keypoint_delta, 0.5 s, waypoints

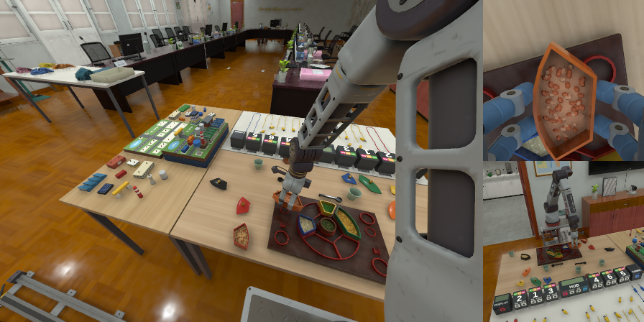R 190 551 379, 0 100 0, 52 0 86, 50, tips 18 -32 146, 18 34 146, -18 34 146, -18 -32 146. Base. Head 15 42. Camera 654, 0 67 74, 100 0 0

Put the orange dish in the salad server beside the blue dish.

R590500366505500512493501485t500512497i500483496m500483496r500516496 B500500500 E500500
